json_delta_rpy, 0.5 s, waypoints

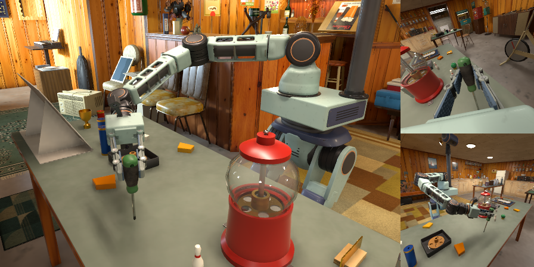R 667 76 170, 27 91 -30, 96 -29 0, 32. Base. Camera 864 665 486, -51 -78 -36, -84 55 0

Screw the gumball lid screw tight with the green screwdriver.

{"arm": {"position": {"x": -1.0, "y": -1.8, "z": -1.6}, "rotation": {"roll": 12.7, "pitch": -3.6, "yaw": -0.3}, "grip": 0.00}, "base": {"forward": -0.1, "left": 0.0, "turn_left": 0.0}}
